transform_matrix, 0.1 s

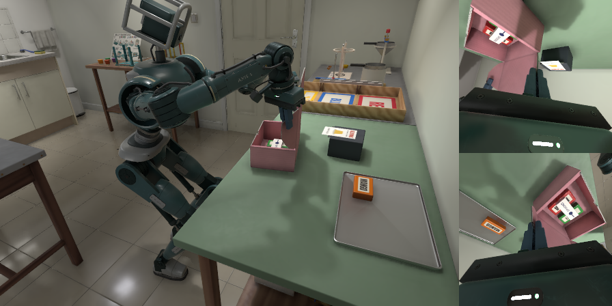R 535 -268 987, 16 20 -97, -78 63 0, 2. L 548 35 961, 41 -65 -64, 85 53 1, 2. Base. Camera 536 -1037 1312, -20 85 -48, 98 21 -5
right matrix: -0.610 -0.776 0.160 0.535 -0.750 0.631 0.198 -0.268 -0.255 0.001 -0.967 0.987; gripper: 0.002
left matrix: -0.338 0.845 0.413 0.548 0.545 0.534 -0.647 0.035 -0.767 0.006 -0.641 0.961; gripper: 0.002
base: 0.000 0.000 0.000

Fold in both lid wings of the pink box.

right matrix: -0.720 -0.668 0.190 0.529 -0.646 0.745 0.170 -0.262 -0.255 0.000 -0.967 0.987; gripper: 0.004
left matrix: -0.417 0.754 0.507 0.540 0.486 0.657 -0.576 0.027 -0.768 0.006 -0.641 0.962; gripper: 0.003
